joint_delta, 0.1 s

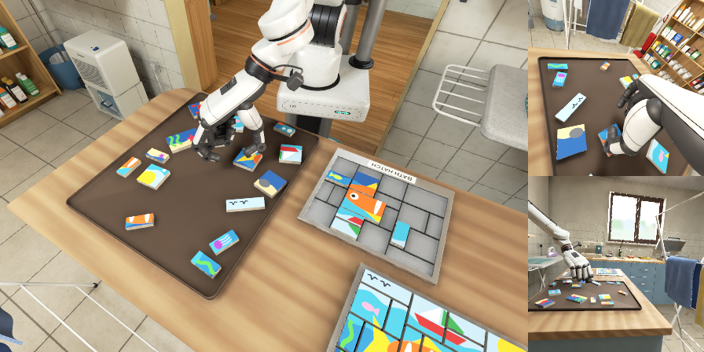R joints 10 -3 132 -60 38 89, 534 -151 41, 16 9 -98, 40 -92 -1, 31, tips 22 30 158, 23 102 159, 9 61 105, -14 57 93, -30 56 84. Torso joints 414. Base. Camera 951 10 526, -61 -13 -78, -20 98 0

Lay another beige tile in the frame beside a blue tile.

R542547452464557555499t500501499i500500500m500500500r500500500l500500500 B500500500
